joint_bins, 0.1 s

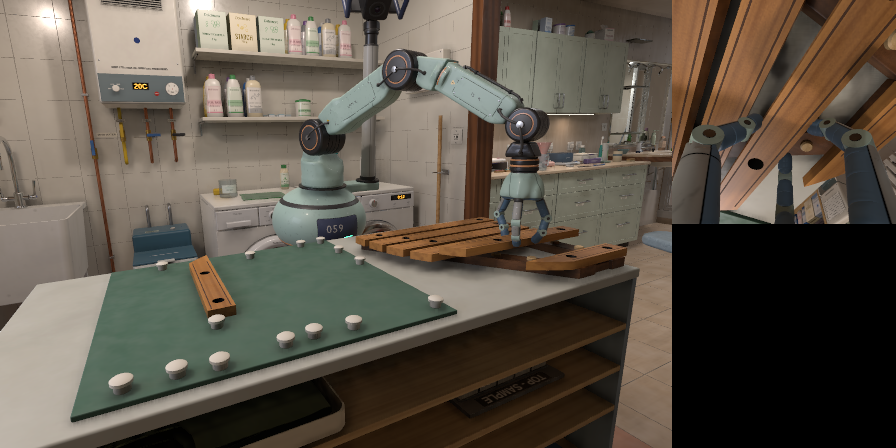R joints -20 54 64 -2 57 20, 605 220 62, 0 0 -100, 100 1 0, 54, tips 0 -35 148, 26 23 147, -30 19 147. Torso joints 317. Base. Camera 1203 -534 294, -88 42 -21, 43 90 -3

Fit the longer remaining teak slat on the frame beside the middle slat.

128 127 129 128 128 126 71 128 128 128 128 128 128 128 128 128 128 128 128 128
